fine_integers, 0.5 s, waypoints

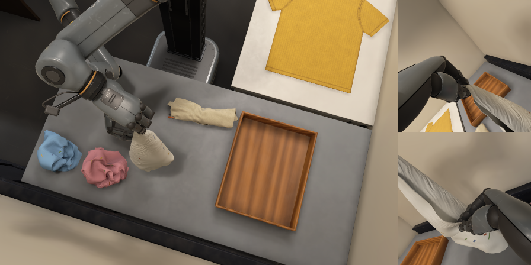R 603 104 255, 15 92 -35, 99 -15 2, 0, tips 15 42 124, 24 52 125, 6 51 126, -13 48 121. L 611 164 470, 0 31 -95, -25 -92 -30, 0, tips 17 -46 123, 24 -55 126, 6 -45 124, -13 -47 121. Base. Camera 721 349 1165, -19 -6 -98, -30 95 0
60316,10397,25509,-15955,-13857,-11240,0,1464,4228,12438,2385,5152,12526,560,5079,12583,-1265,4785,12051,61063,16417,47020,-28085,3529,492,0,1711,-4596,12337,2416,-5488,12576,560,-4537,12350,-1260,-4742,12098,0,0,0

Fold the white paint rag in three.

62087,10170,28256,-16803,-15399,-10329,0,2034,7222,11123,2202,3443,11782,560,4081,12086,-1306,4762,12042,61763,21354,46147,-27993,6342,-1173,21,2058,-7211,11099,2297,-3586,11762,560,-3954,12007,-1304,-4732,12100,23,0,0
